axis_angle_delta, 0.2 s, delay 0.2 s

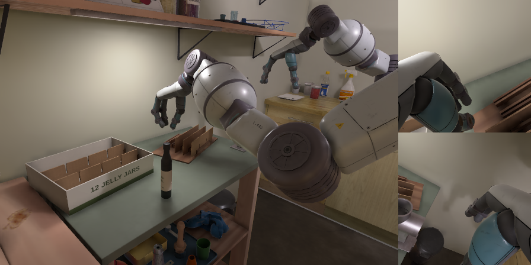R 698 -59 273, 0 0 -100, 100 0 0, 119, tips 21 -14 152, 30 130 154, 6 130 155. L 872 347 124, 8 2 -100, -93 -35 -8, 14, tips 21 -41 153, 29 -76 155, 6 -75 154. Base. Camera 160 853 408, 69 -64 -34, -66 -75 5

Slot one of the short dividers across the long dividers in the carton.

right position: 0.0 0.0 0.0; rotation: 0.96 -0.23 0.18 0.1
left position: 1.7 -8.9 -0.7; rotation: -0.03 0.02 1.00 2.5; thumb: 0.0 0.0 0.0; index: 0.0 0.1 0.0; middle: 0.0 0.1 0.0
base: 0.0 0.0 0.0
